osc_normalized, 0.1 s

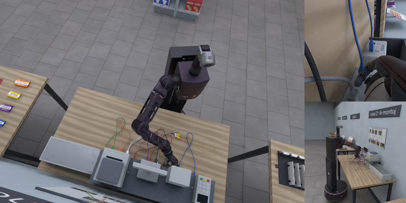R 527 -134 824, 67 -25 -70, 37 93 2, 16, tips 14 18 91, 16 56 91, 6 37 53, -8 35 47, -18 35 43. Base. Camera 631 -369 2210, -42 10 -90, 11 99 6

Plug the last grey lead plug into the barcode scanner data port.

[-0.061, 0.024, 0.063, 0.000, 0.000, 0.000, 0.25, 0.000, 0.000, 0.000, -0.008, -0.005, 0.003, 0.000, 0.005, 0.010, 0.000, 0.000, 0.000, 0.000, 0.005, -0.012, 0.000, 0.000, 0.000]
